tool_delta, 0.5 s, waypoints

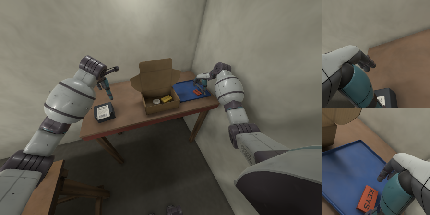R 328 600 766, 0 100 0, -53 0 85, 56, tips 21 6 153, 21 110 155, 9 54 93. L -362 469 556, 0 100 0, 67 0 -75, 119, tips 21 14 152, 30 -130 154, 6 -130 154. Base. Camera 664, 0 75 67, 100 0 0

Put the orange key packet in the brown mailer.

R500498539501499500491t500508500i500496500m500500500 L500500500 B500500500
